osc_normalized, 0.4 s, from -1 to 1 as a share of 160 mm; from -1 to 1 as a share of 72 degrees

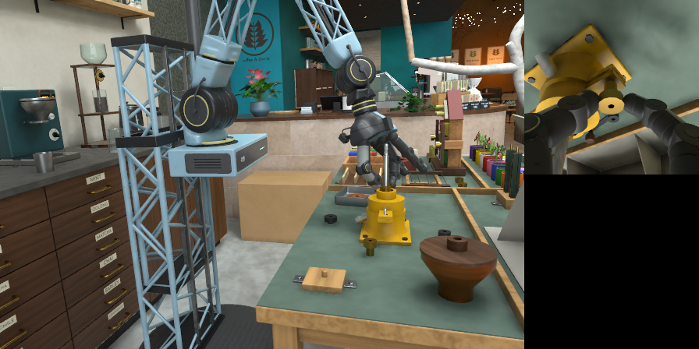R 567 -125 107, 26 -17 -95, 64 77 4, 22, tips 0 -24 176, 30 120 161, 0 21 178, -30 118 163. Camera 544 -1109 349, -28 94 -21, 96 27 -6

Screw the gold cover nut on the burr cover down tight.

[0.008, 0.001, 0.000, 0.003, -0.001, -0.347, 0.91, 0.000, 0.010, -0.007, 0.000, -0.062, 0.043, 0.000, -0.012, -0.009, 0.000, -0.063, 0.045]
